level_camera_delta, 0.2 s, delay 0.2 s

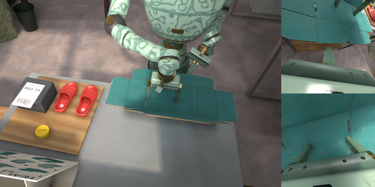R 124 743 607, 0 100 0, -99 0 16, 110. L 266 774 778, -51 64 -57, -85 -29 44, 0. Base. Camera 1557, 3 77 64, 100 -4 0

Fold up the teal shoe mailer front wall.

R500511500500500500500 L486512487501499499501 B500500500
